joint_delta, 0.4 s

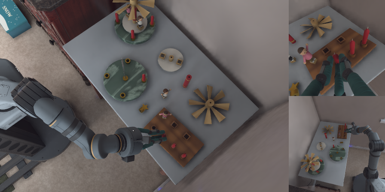R joints 48 27 28 91 49 50 44, 470 -585 71, 70 -32 -64, -6 -92 39, 17. Torso joints 510. Camera 323 -652 1051, 20 23 -95, 77 -63 0

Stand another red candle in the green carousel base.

R510489471475439533559494
